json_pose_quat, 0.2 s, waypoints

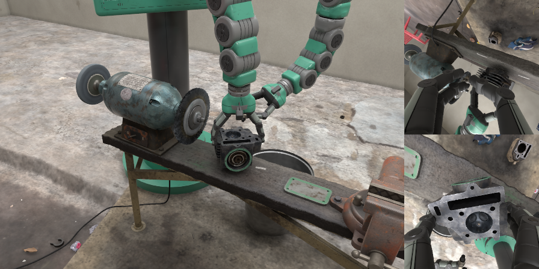R 654 48 527, 1 3 -100, -32 -95 -3, 121, tips 0 -70 146, 12 67 147, -12 70 146. L 512 147 518, 19 -90 -39, 83 36 -44, 3, tips 0 4 144, 12 -21 146, -12 -11 144. Camera 1404 -304 1059, -81 26 -53, 31 95 0
{"right": {"position": [0.654, 0.048, 0.527], "rotation": [0.014, -0.987, 0.162, -0.005], "gripper": 0.121, "thumb": [0.000, -0.070, 0.146], "index": [0.012, 0.067, 0.147], "middle": [-0.012, 0.070, 0.146]}, "left": {"position": [0.512, 0.147, 0.518], "rotation": [0.330, 0.353, 0.755, -0.443], "gripper": 0.003, "thumb": [0.000, 0.004, 0.144], "index": [0.012, -0.021, 0.146], "middle": [-0.012, -0.011, 0.144]}}

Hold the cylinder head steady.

{"right": {"position": [0.652, 0.047, 0.530], "rotation": [0.009, -0.953, 0.302, -0.004], "gripper": 0.106, "thumb": [0.000, -0.043, 0.151], "index": [0.012, 0.045, 0.150], "middle": [-0.012, 0.046, 0.151]}, "left": {"gripper": 0.000, "thumb": [0.000, -0.005, 0.139], "index": [0.012, -0.022, 0.146], "middle": [-0.012, 0.000, 0.139]}}
